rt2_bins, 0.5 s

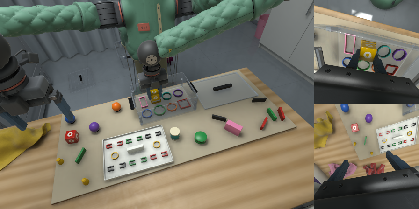R 800 -385 253, 0 0 -100, 0 100 0, 110. L 587 -74 54, 0 0 -100, -8 100 0, 37. Camera 1120 -127 587, -66 7 -74, 19 98 -8

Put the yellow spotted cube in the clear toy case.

0 128 128 128 128 128 128 0 128 128 119 128 128 128 183
